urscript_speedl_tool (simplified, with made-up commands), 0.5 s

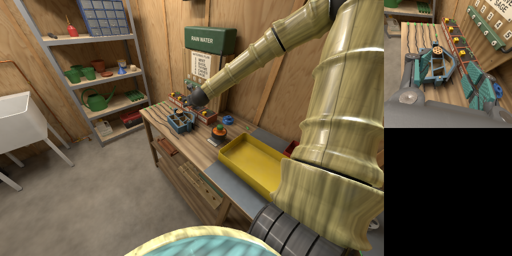R -8 408 750, -20 55 81, 97 0 24, 71. Base. Head -31 39. Camera 682, 0 63 78, 100 0 0

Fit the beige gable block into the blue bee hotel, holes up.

speedl(in_tool([0.000, 0.000, 0.000, 0.00, 0.00, 0.00]), a=5)
rq_move(94)
set_base([0.000, 0.000, -0.052])
set_head([0.00, 0.00])
